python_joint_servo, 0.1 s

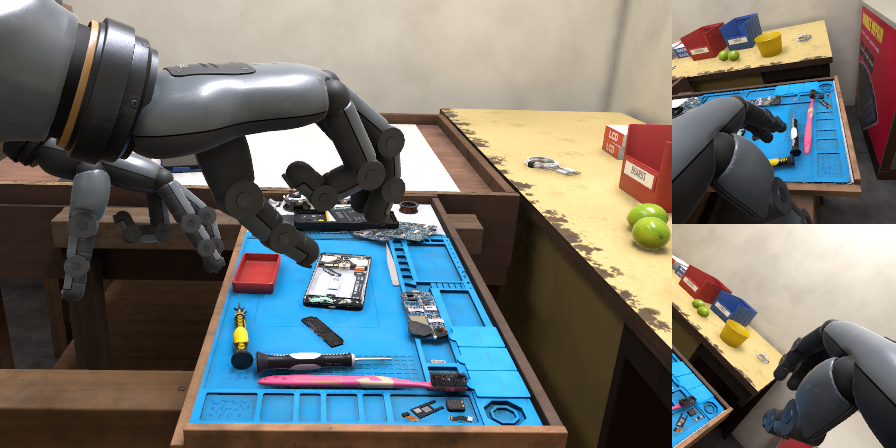R joints -22 92 11 118 28 -25 67, 596 -422 219, 53 -1 -85, 85 -1 53, 31, tips 17 23 124, 26 71 125, 6 71 124, -13 40 66. L joints 117 18 -103 87 -114 47 -57, 506 -225 113, 7 -41 -91, -100 -3 -6, 96, tips 17 13 122, 29 -106 123, 6 -107 125, -13 -40 67. Torso joints 501. Camera 451 -746 353, 39 85 -36, 91 -40 3
right.servo_j([-0.376, 1.605, 0.192, 2.063, 0.483, -0.438, 1.166])
right.gripper.move(0.031)
right.move_thumb(0.017, 0.023, 0.124)
right.move_index(0.026, 0.071, 0.125)
right.move_middle(0.006, 0.071, 0.124)
right.move_ring(-0.013, 0.040, 0.066)
left.servo_j([2.034, 0.309, -1.796, 1.523, -1.988, 0.818, -0.993])
left.gripper.move(0.096)
left.move_thumb(0.017, 0.013, 0.122)
left.move_index(0.029, -0.106, 0.123)
left.move_middle(0.006, -0.107, 0.125)
left.move_ring(-0.013, -0.040, 0.067)
torso.move(0.501)

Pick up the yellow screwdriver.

right.servo_j([-0.374, 1.606, 0.190, 2.063, 0.482, -0.438, 1.167])
right.move_middle(0.006, 0.070, 0.125)
left.servo_j([2.114, 0.283, -1.849, 1.528, -2.081, 0.897, -1.114])
left.move_index(0.029, -0.106, 0.124)
